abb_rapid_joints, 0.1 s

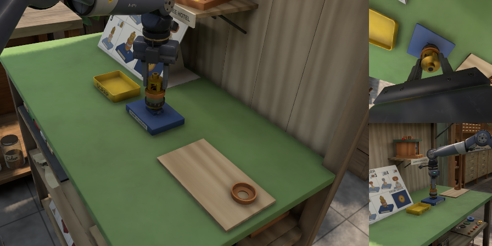R joints -4 57 45 0 77 -25, 672 45 976, 0 -1 -100, 49 -87 1, 43. Torso joints 523. Base. Camera 62 -524 1436, 65 49 -58, 64 -77 7
MoveAbsJ [-4.3,57.1,45.3,-0.3,77.5,-25.3], vmax, fine, tool0;
g_MoveTo 42.6;
Set_torso [523.4];
Set_base [0.0,0.0,0.0];

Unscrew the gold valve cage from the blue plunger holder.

MoveAbsJ [-4.0,57.0,45.5,0.2,77.5,-53.6], vmax, fine, tool0;
g_MoveTo 32.9;
Set_base [-0.2,0.1,0.0];
